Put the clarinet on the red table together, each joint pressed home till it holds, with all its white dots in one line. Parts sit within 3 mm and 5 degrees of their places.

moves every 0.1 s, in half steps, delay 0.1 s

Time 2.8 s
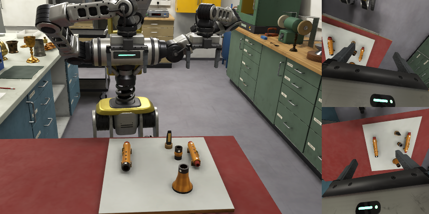C523 R467576512500600500598500520110e398534528 L538582557500600500598500520110e575541618

L506502499499490502500
L511502498497484505500
L515504495497476508500
L520506494496468510500e509522515
L524510492496460514500e509526520
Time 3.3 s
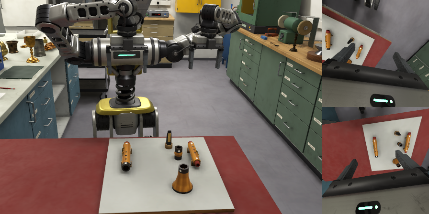C523 R467576512500600500598500520110e398534528 L541583557496600498594504534110e576544619

L527512491495454516500e512534519
L528516489497450517500e514540516
L530520486499446521500e516548512
L530526483502440523500e516554508
L526532481505438527500e516560505
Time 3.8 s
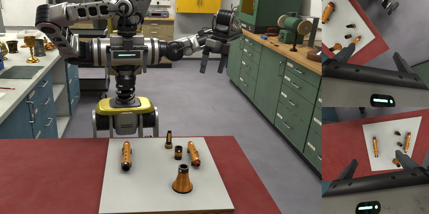C523 R467576512500600500598500520110e398534528 L549587554482598490567519572110e580554624

L524538477508436529500e514562500
L517542473511436531500e513564494
L509548468514436530500e512564484
L500552462520438529500
L490554456524440529500e509568463
